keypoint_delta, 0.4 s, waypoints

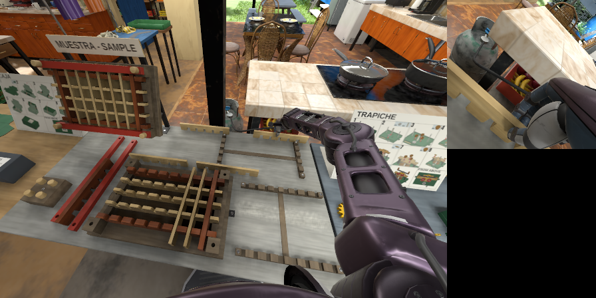R 270 558 573, 0 100 0, 14 0 99, 6, tips 12 30 104, 20 49 105, 5 48 106, -8 34 53, -17 33 48. Base. Camera 604, 0 76 64, 100 0 0

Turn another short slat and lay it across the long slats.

R490433497513499505511499493t501511496i499495498m500494498r500500497l500501497 B500500500
